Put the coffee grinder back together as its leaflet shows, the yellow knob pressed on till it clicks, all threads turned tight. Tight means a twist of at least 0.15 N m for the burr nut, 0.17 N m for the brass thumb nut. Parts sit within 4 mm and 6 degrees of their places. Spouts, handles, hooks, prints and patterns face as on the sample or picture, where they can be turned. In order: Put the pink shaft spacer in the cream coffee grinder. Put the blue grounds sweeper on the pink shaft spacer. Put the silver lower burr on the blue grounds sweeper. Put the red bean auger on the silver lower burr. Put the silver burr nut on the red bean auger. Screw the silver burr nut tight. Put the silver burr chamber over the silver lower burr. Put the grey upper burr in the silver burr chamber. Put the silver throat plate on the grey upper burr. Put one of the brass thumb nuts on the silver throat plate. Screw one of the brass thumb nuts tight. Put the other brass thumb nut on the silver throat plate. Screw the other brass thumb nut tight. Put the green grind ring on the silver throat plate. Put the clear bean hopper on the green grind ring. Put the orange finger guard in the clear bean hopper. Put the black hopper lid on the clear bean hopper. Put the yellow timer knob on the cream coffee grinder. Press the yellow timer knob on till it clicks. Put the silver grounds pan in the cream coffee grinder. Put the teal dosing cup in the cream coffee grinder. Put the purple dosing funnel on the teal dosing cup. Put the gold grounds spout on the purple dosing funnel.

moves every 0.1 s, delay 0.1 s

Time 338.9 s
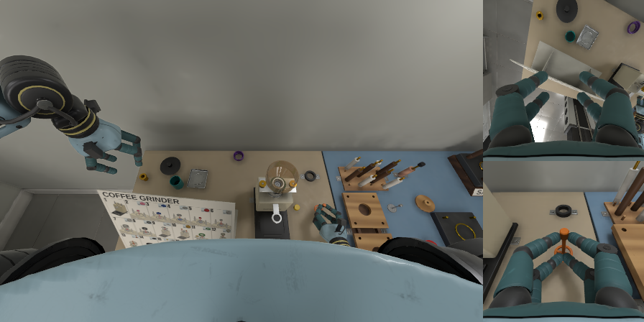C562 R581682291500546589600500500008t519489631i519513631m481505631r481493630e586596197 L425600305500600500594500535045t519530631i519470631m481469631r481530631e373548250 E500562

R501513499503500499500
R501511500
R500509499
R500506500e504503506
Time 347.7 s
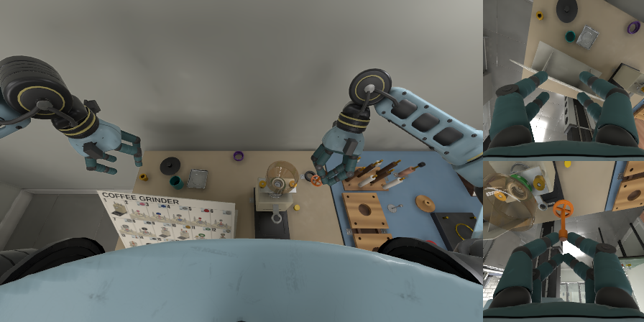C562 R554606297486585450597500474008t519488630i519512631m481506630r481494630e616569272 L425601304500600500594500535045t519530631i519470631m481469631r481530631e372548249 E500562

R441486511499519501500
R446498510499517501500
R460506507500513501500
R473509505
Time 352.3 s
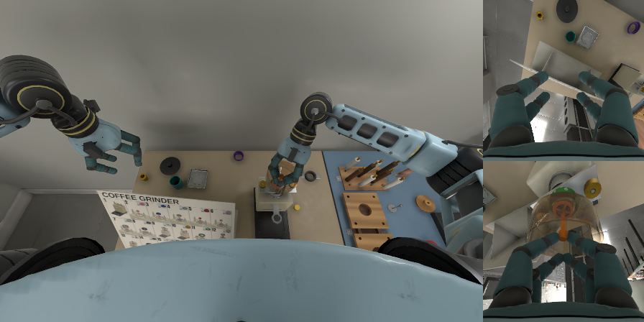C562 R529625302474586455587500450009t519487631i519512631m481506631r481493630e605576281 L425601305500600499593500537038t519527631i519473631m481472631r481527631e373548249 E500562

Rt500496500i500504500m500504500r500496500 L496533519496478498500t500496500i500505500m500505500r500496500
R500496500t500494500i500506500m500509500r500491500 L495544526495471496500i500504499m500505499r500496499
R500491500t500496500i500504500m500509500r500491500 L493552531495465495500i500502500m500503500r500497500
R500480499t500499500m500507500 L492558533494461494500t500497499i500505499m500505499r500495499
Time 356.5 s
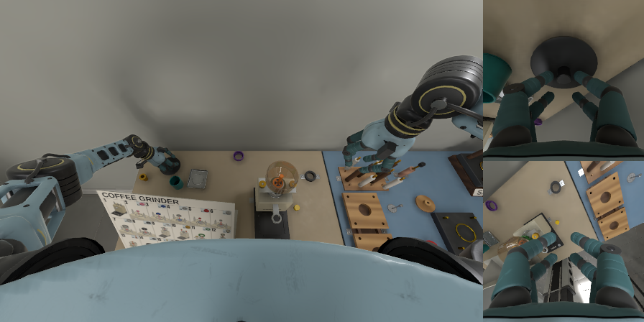C562 R574601304500600500586500450020t519482631i519518631m481518631r481482630e626550249 L416688349532593519450500587025t519520631i519479632m481479632r481520631e402586282 E500562

Lt500496497i500508496m500506496r500494497
Lt500492496i500513494m500509495r500491495
Lt500494498i500509497m500506498r500494498
L500498499t500497499i500505498m500499500r500501500
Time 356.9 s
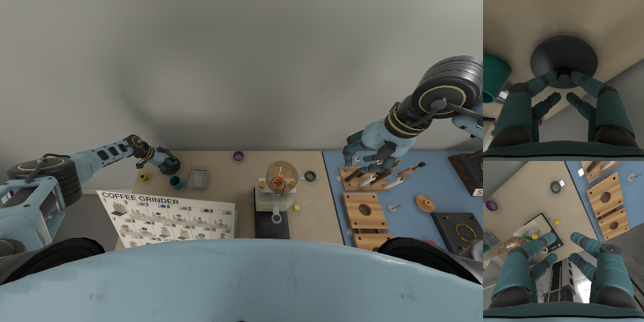C562 R574601304500600500586500450020t519482631i519518631m481518631r481482630e626550248 L416688349532593519450500587016t519516631i519485631m481490629r481510629e402586282 E500562

L500496499
L501491499
L501483499
L504472498
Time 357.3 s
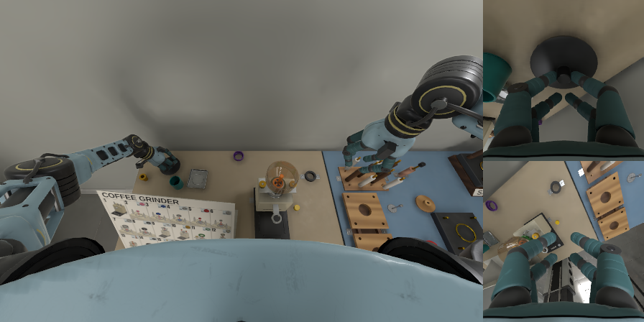C562 R574601304500600500586500450020t519482631i519518631m481518631r481482630e627550248 L417688349532593519450500587017t519517631i519484631m481490629r481510629e401585282 E500562

L508460496500502500500
L517450492500503499500t500496499i500507498m500501500r500499500
L527445488500505499500t500495498i500508497m500503499r500497499
L539445483500507499500t500494498i500509497m500504499r500496499e477461494
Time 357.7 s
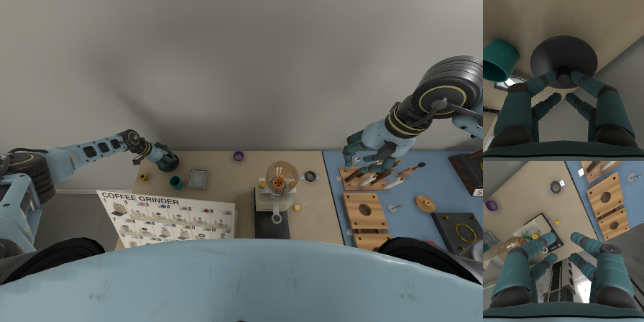C562 R574601304500600500586500450020t519482631i519518631m481518631r481482630e627550248 L419678348532593519451499587017t519517631i519484631m481490629r481511629e393577280 E500562

L549448479500510500500t500493497i500511496m500504498r500496498
L556451477500511500500i500512495m500504498r500496498
L560453476500512500500t500492497i500513495m500504498r500496498
L561454476499512499500t500493498r500497499
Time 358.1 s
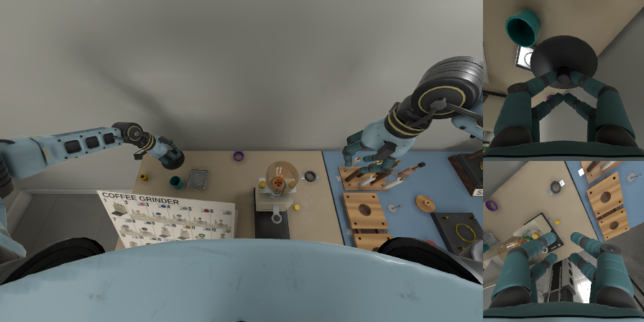C562 R574601304500600500586500450020t519482631i519518631m481518631r481482630e627550248 L432662343534593516459499591016t519516630i519484631m481493628r481507627e387565278 E500562

L562455475499512499500m500503499
L562455475499512499500
L562456475500512500500
L562455475500513500500
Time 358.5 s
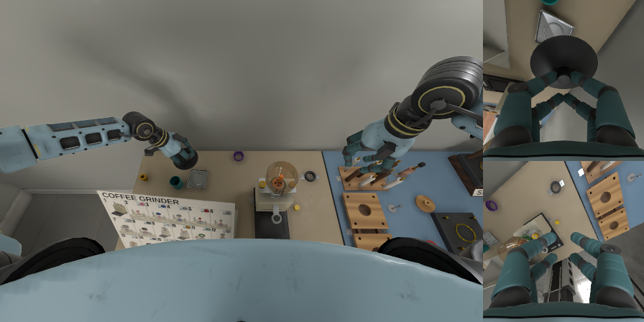C562 R574601304500600500586500450020t519482631i519518631m481518631r481482630e627550248 L450648336536593512470500595016t519516630i519485631m481494627r481507627e386560279 E500562

L562455476500513500500e515485521
L562455476500513499500
L562456476500512500500
L561456475500512500500
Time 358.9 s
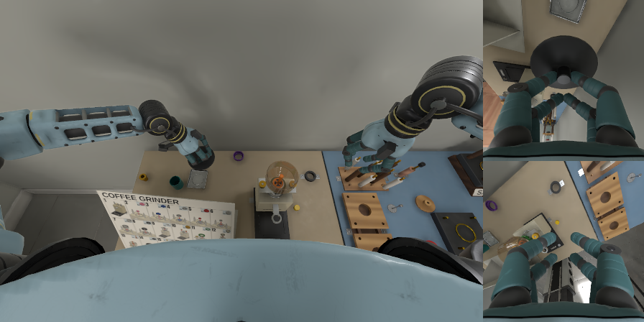C562 R574601304500600500586500450020t519482631i519518631m481518631r481482630e626550249 L469634329537593507483499598016t519516630i519485631m481494627r481507628e390556285 E500562

L561456475500512500500
L561456475499512499500
L561457475499512499500e540484529
L562461474500512499500e546483528
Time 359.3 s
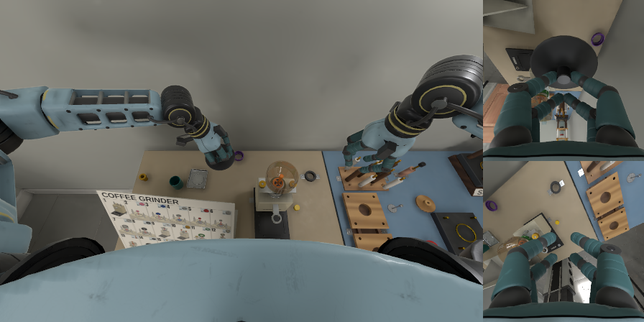C562 R574600304500600500586500450020t519482631i519518631m481518631r481482630e626550248 L488621322537593502495499600015t519516630i519485631m481494627r481507628e399551293 E500562

L564466474500513499500
L567475473500513500500
L569483472500514500500
L568490472500513500500
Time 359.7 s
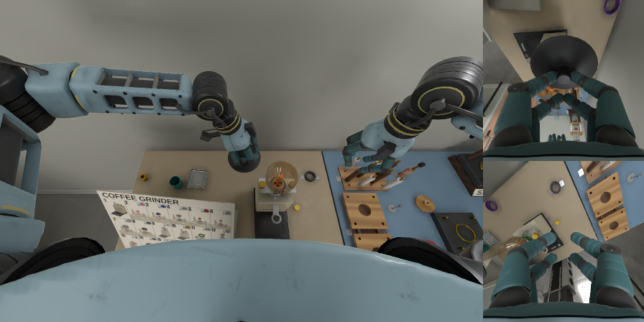C562 R574601304500600500586500450020t519482631i519518631m481518631r481482630e626550248 L508610314537593497509500600015t519516630i519485631m481494627r481507628e413547302 E500562

L563496474500512499500
L552499478500510499500
L537501484500507499500
L522501489500505499500
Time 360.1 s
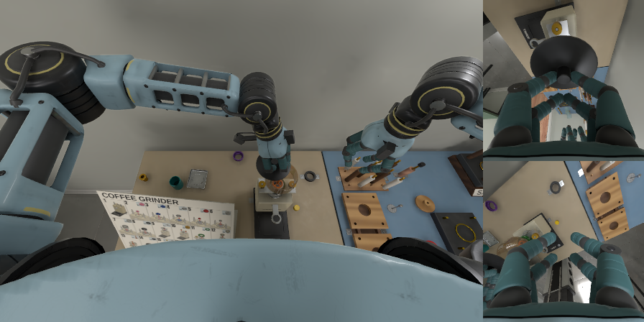C562 R574601304500600500586500450020t519482631i519518631m481518631r481482630e626550248 L530608306536593492523500597015t519516630i519485631m481494627r481507628e435547307 E500562

L510501494
hold
hold
hold
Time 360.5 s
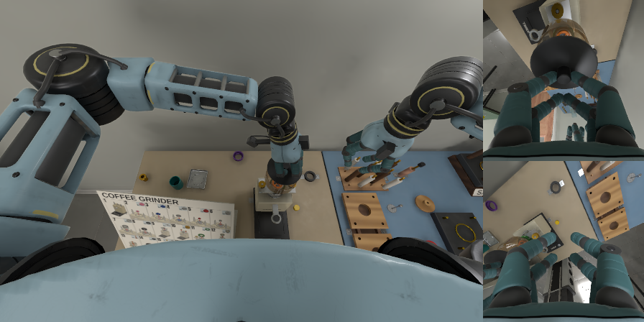C562 R574601304500600500586500450020t519482631i519518631m481518631r481482630e626550249 L534609304536593490526500597015t519516630i519485631m481494627r481507628e438548307 E500562

hold
hold
L499499499
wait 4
L498499499
hold
hold
hold
L499502499
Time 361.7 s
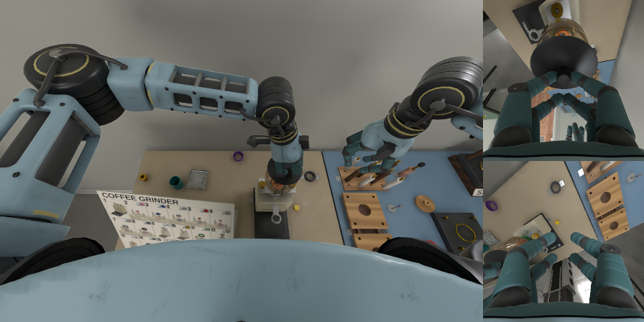C562 R574601304500600500586500450020t519482631i519518631m481518631r481482630e626550248 L534609304536593490526500597015t519516630i519485631m481494627r481507628e438548307 E500562

L499505498
L499510498
L499514498
L499516498
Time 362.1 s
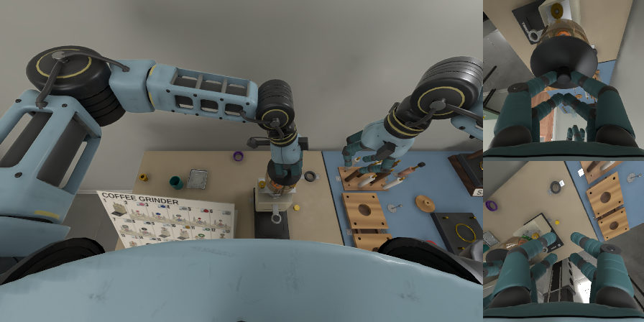C562 R574601304500600500586500450020t519482631i519518631m481518631r481482630e626550248 L534611304536593490526500597015t519516630i519485631m481494627r481507628e438549307 E500562

L499516498
L499512498
L498508498
Lt500494498i500510496m500501500r500499500
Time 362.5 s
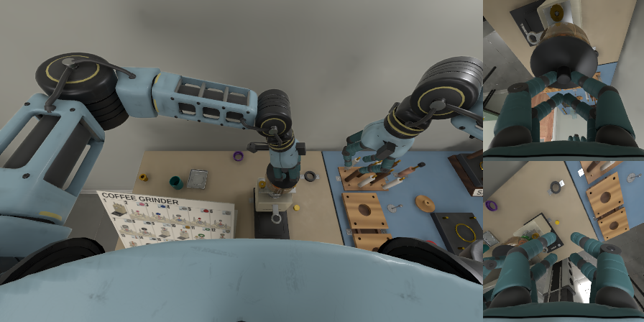C562 R574601304500600500586500450020t519482631i519518631m481518631r481482630e626550248 L534615304536593490526500597015t519516630i519485631m481494627r481507628e438551307 E500562

Lt500496499i500506498m500497501r500503501
L499500499t500497500i500505499m500496502r500504502
hold
Lm500498501r500502501
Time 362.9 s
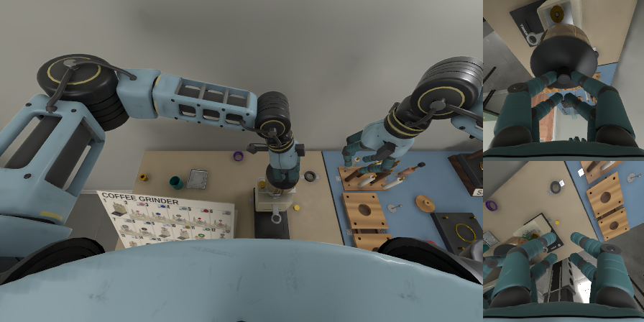C562 R574601304500600500586500450020t519482631i519518631m481518631r481482630e626550248 L534616304536593490526500597017t519517631i519484631m481491629r481510629e438552307 E500562

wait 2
L499501499
L499502499
L499504499
L499505499
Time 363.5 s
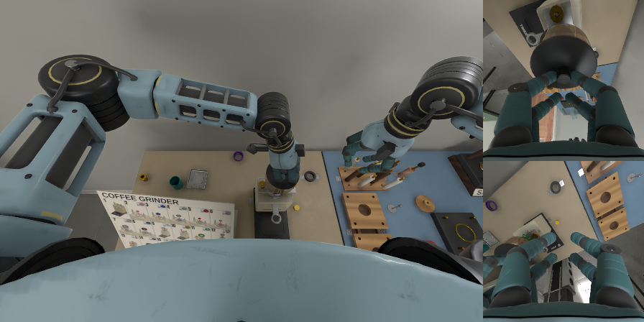C562 R574601304500600500586500450020t519482631i519518631m481518631r481482630e626550248 L534617304536593490526500597017t519517631i519484631m481490629r481511629e439552307 E500562

L499505499
L499504498
hold
L498501499
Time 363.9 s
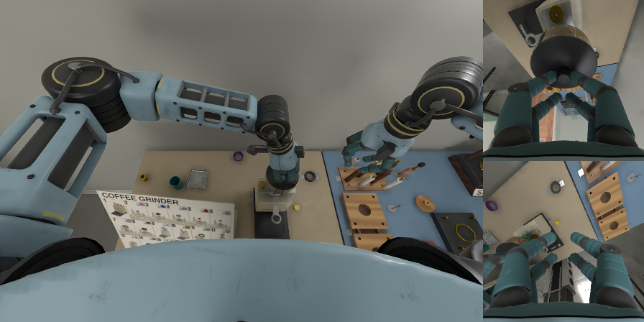C562 R574601304500600500586500450020t519482631i519518631m481518631r481482630e626550248 L534618304536593490526500597017t519517631i519484631m481490629r481511629e439553307 E500562

L498501499i500506498
Lt500495498i500508497m500502499r500498499
Lt500494498i500509497m500503499r500497499
L499501499i500510496m500504498r500496498
L499499499t500493497i500511495m500504498r500496498
Li500511496
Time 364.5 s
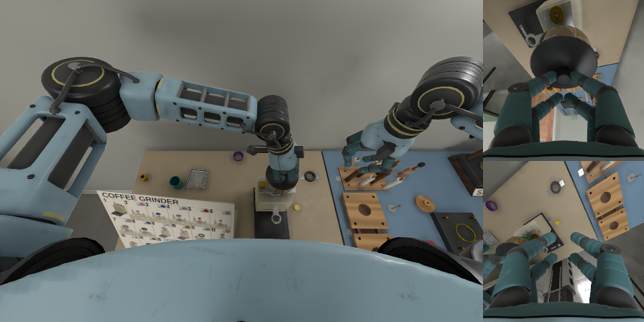C562 R574601304500600500586500450020t519482631i519518631m481518631r481482630e626550249 L534618304536593490526500597016t519516631i519484631m481493628r481508628e439553307 E500562

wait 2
R498505498t500495500i500505500m500505500r500495500 Lt500494498i500509496
R497512498500501500500t500493500i500507500m500507500r500493500 Lt500498500i500504499m500501500r500499500
R495526497500504500500 L499500499t500501500i500499500m500499500r500501500
R493540496500506500500 Lt500503500i500497500m500497500r500503500
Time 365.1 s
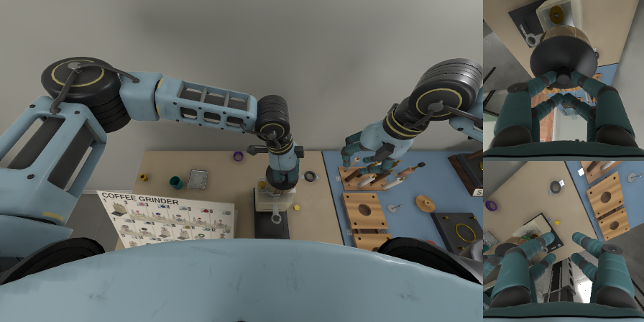C562 R574602304500600500586500449028t519478631i519522631m481521631r481479630e626550249 L534618304536593490526500597016t519516631i519484631m481493628r481507628e439553307 E500562

R491554495500508500500 L499497499t500504500i500496500m500495500r500505500
R489564494501509500500 L498491499
R488569494501510500500 L493482499500501500500m500494501r500506501
R487572493501510500500 L486475499500503501500i500498500m500492502r500507502
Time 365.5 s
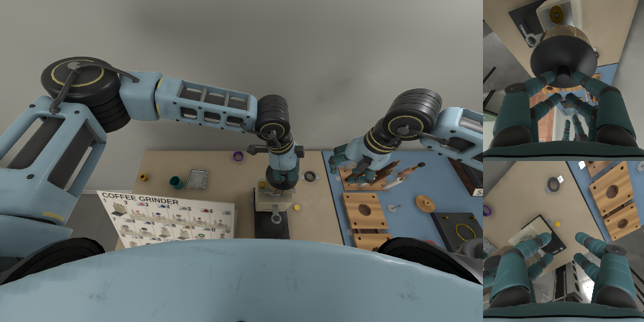C562 R572617303500600499582500443034t519475631i519525631m481525631r481475630e626553250 L534618304536593490526500597024t519520631i519480631m481489628r481511628e439552307 E500562

R487573493501510500500 L471473499501507502500m500492502r500507502
R487573493501510500500 L456475499502511504500t500501500m500494502r500506502
R487573493501511500500 L442480499502515506500m500496501
R487574493501511500500 L431486499503517507500m500497501r500503501
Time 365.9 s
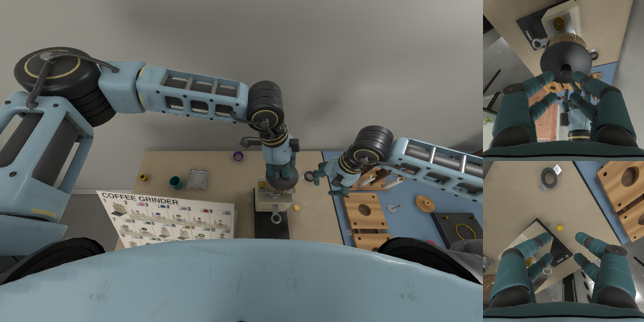C562 R568639302500600499576500435034t519475631i519525631m481525631r481475630e623562254 L527610304534593489531499595026t519521631i519479631m481481630r481519630e432548307 E500562

R487574493501511500500 L425491499503519507500
R488573493501510500500e482537513 L421493499503520507500
R489568493501510500500 L420494498503521508500
R490561494501509500500 L420494498504521508500
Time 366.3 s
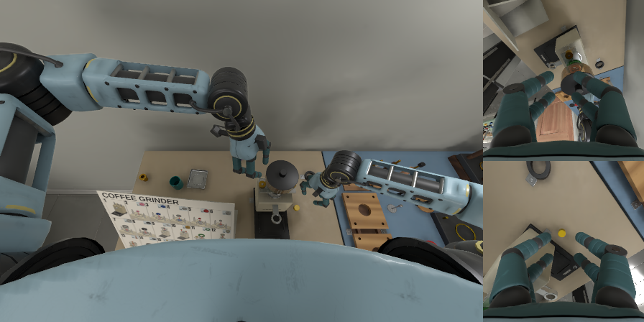C562 R565662300500600499568500426034t519475631i519525631m481525631r481475630e619574258 L506606304526596487548499588027t519522631i519479631m481479631r481521631e416545303 E500562

R492547495 L420495498504520508500e447493467
R494533497501505500500 L420494498505520507500e447494461
R497519497 L420495498505520507500e449494456
L420495498506520507500
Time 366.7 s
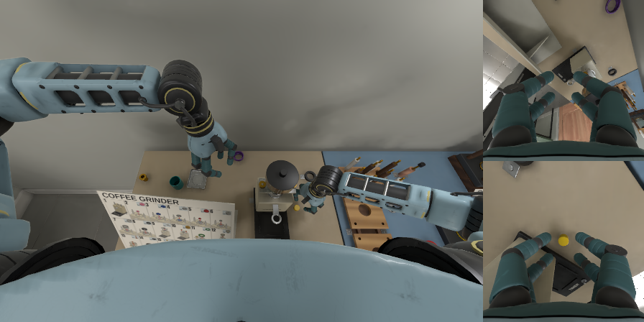C562 R563679299499600500562500421034t519475631i519525631m481525631r481475630e614582261 L482605304516598488566499575027t519522631i519478631m481479631r481521631e398544293 E500562

R499503499 L420494498506521507500
R499500499500500500500 L420494498506521506500
L421494498506521506500
L421495498506520506500
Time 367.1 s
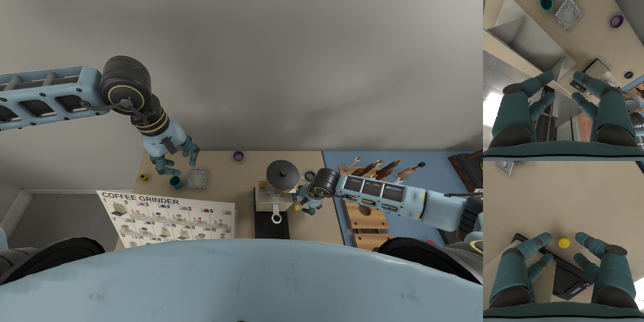C562 R562681299500600500560500420034t519475631i519525631m481525631r481475630e614583261 L457603304508599492580498560027t519522631i519478631m481478631r481521631e383543277 E500562

L426495498506518505500
L434496497506516505500
L448496497504513504500
L463497498503510503500
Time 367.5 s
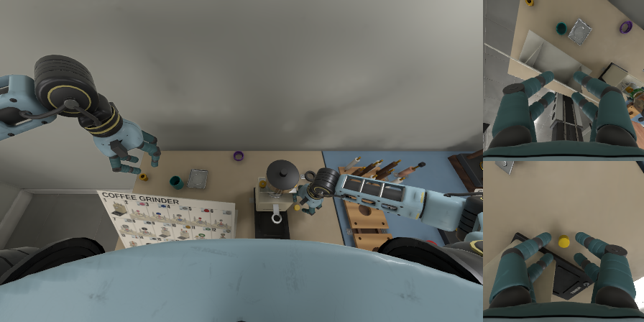C562 R562681299500600500561500420034t519475631i519525631m481525631r481475630e614583261 L435601304503600497590498543027t519522631i519478631m481478631r481521631e374546257 E500562

L478498499
hold
hold
hold
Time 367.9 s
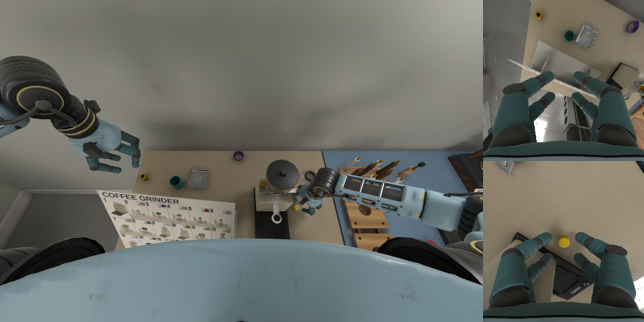C562 R562681299500600500561500420034t519475631i519525631m481525631r481475630e614583261 L425600304501600500594499535027t519522631i519478631m481478631r481521631e373548249 E500562

hold
L500500498
R501501499
R501504500
R501508500
R501514500
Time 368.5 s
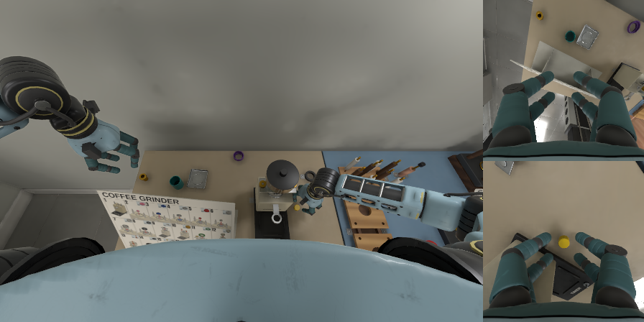C562 R563681299500600500561500420034t519475631i519525631m481525631r481475630e614583261 L425601304500600500594500534027t519522631i519478631m481478631r481521631e372548248 E500562

R502519500
R502522500
R501522500
R501519499
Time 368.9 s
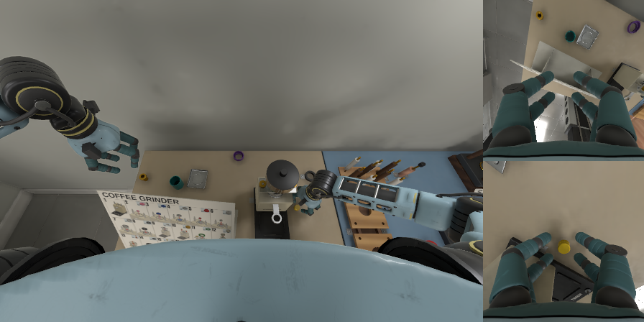C562 R563686299500600500561500420034t519475631i519525631m481525631r481475630e612586262 L425601304500600500594500534027t519522631i519478631m481478631r481521631e372548248 E500562

R501515499
R501511499
R501507499
hold
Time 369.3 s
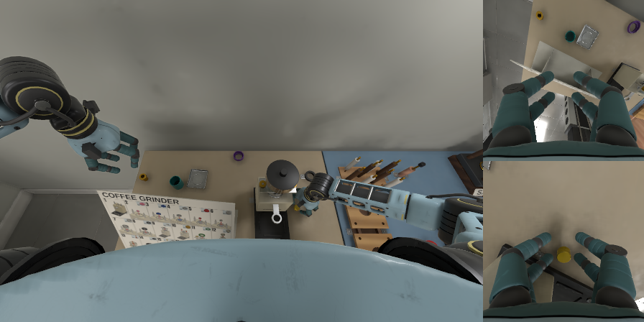C562 R563692299500600500561500420034t519475631i519525631m481525631r481475630e610589262 L425601304500600500594500534027t519522631i519478631m481478631r481521631e372548248 E500562

hold
hold
R500500499
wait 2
Rt500511500i500489500m500489500r500511500
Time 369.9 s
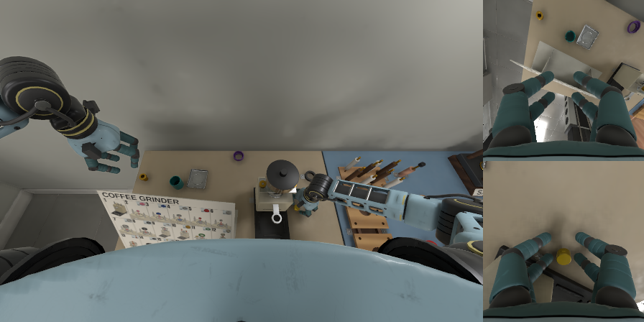C562 R563693299500600500561500420034t519475631i519525631m481525631r481475630e609589262 L425601304500600500594500534027t519522631i519478631m481478631r481521631e372548248 E500562

hold
Rt500510500i500489500m500490500r500511500
Rt500500499i500498499m500497499r500502499
Rt500501498i500496497m500492496r500507497
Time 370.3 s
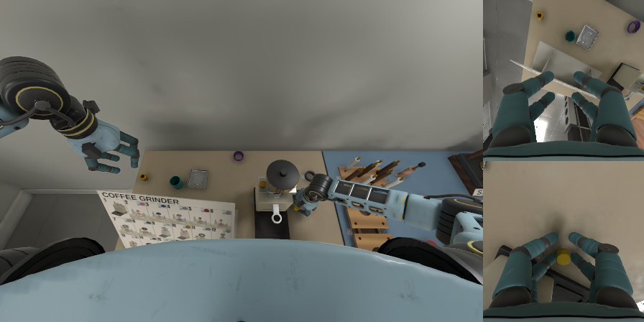C562 R563693299500600500561500420012t519486631i519514631m481518632r481482632e609589262 L425601304500600500594500534027t519522631i519478631m481478631r481521631e372548248 E500562

Rt500503498i500492496m500488495r500511495
Rm500488495
Ri500495498
Ri500499499
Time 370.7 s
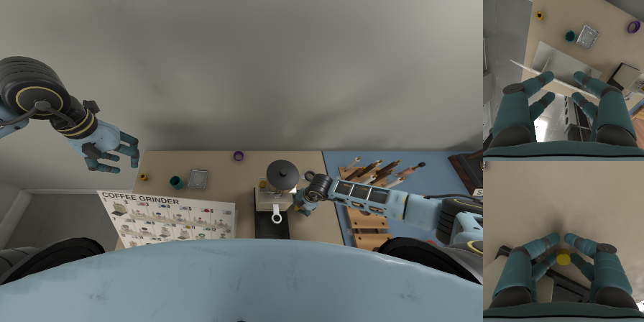C562 R563693299500600500561500420003t519488629i519508627m481517631r481482631e609589262 L425601304500600500594500534027t519522631i519478631m481478631r481521631e372548248 E500562

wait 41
R500499499
R500498499
R500493499
R501487499
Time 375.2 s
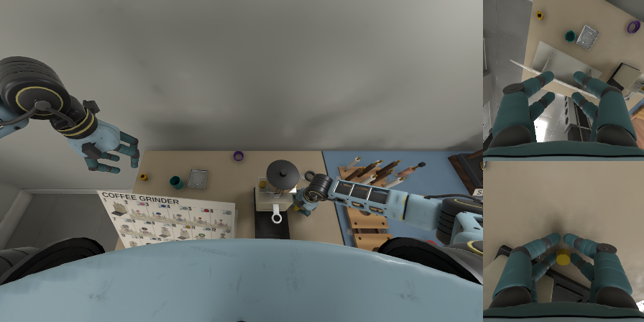C562 R563692299500600500561500420003t519489629i519507627m481517630r481482631e609589262 L425601304500600500594500534027t519522631i519478631m481478631r481521631e372548248 E500562

R502480495
R505473489500499500500
R509467480500498500500
R514463470500496500500
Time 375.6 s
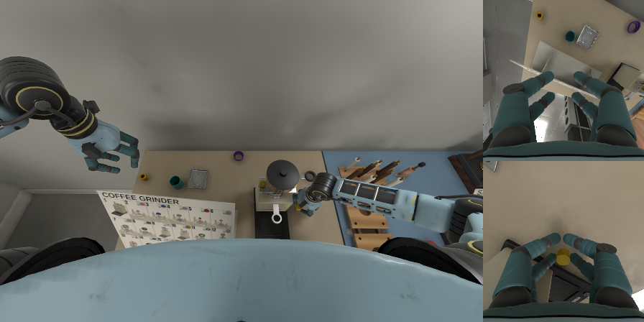C562 R564686298500600500561500421003t519489629i519507627m481517630r481482631e612586261 L425601304500600500594500534027t519522631i519478631m481478631r481521631e372548248 E500562

R518462460500495500500
R521461454500495500500
R523461450500495500500
R523461448499494500500
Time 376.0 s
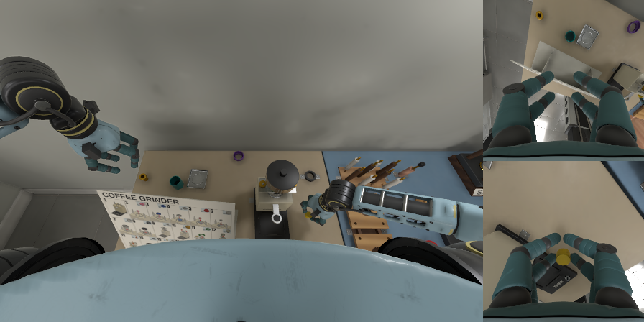C562 R569675286500600501565501424003t519489629i519507627m481517630r481482631e620576254 L425601304500600500594500534027t519522631i519478631m481478631r481521631e372548248 E500562

R522463450499494500500
R521466453499495500500
R517472461499496500500
R513479470499497500500
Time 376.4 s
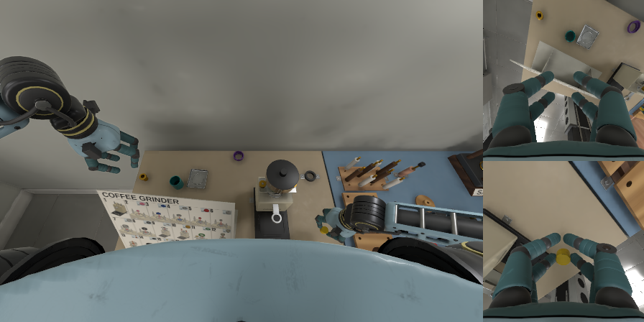C562 R576663272500600501569501428003t519489629i519507627m481517630r481482631e626560245 L425601304500600500594500534027t519522631i519478631m481478631r481521631e372548248 E500562

R508486481
hold
hold
hold
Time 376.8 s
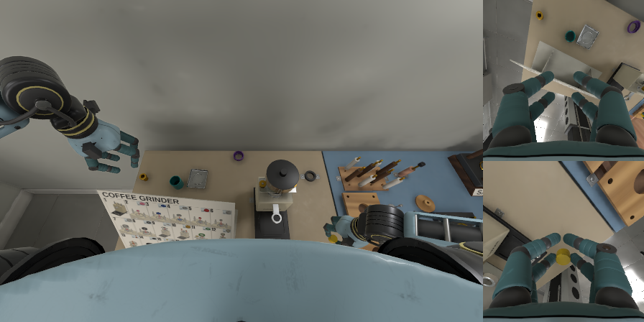C562 R579659266500600500570500429003t519489629i519507627m481517630r481482631e627551241 L425601304500600500594500534027t519522631i519478631m481478631r481521631e372548249 E500562

R500499498
hold
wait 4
B500502500
B500503500
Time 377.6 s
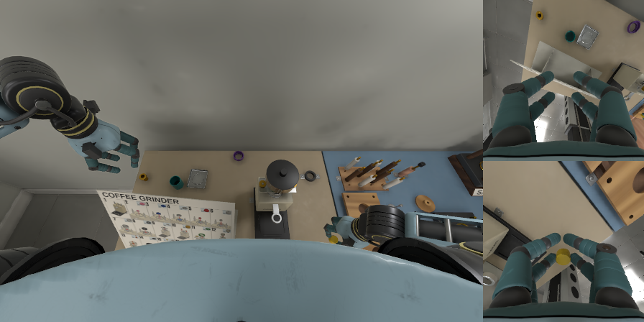C562 R578659266500600500570500429003t519489629i519507627m481517630r481482631e627551240 L425601304500600500594500534027t519522631i519478631m481478631r481521631e372548249 E500562

B500505500
B500506500
B500507500
B500507500
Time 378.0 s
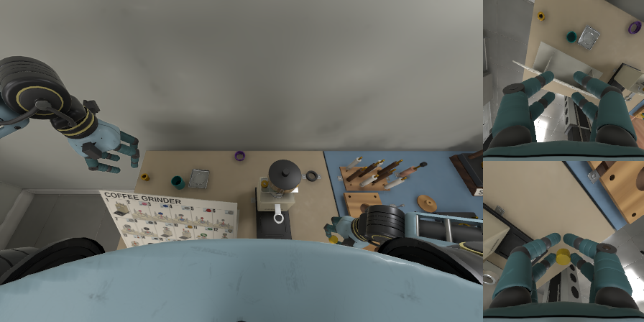C562 R579659266500600500570500429003t519489629i519507627m481517630r481482631e627551240 L425601304500600500594500534027t519522631i519478631m481478631r481521631e373548249 E500562

R500500499 B500508500
B500509499
B500510499
B500510500
